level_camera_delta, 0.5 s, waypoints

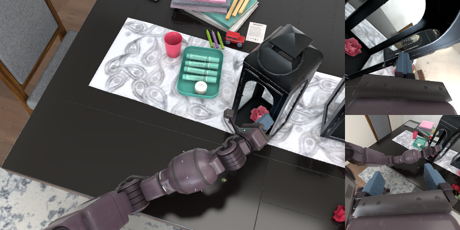R 80 814 67, -28 36 89, 91 -19 37, 94. L 288 1054 561, 71 3 71, 45 -79 -42, 0. Camera 1292, -1 88 48, 100 1 0

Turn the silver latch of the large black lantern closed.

R500500500 L491514509480499480500
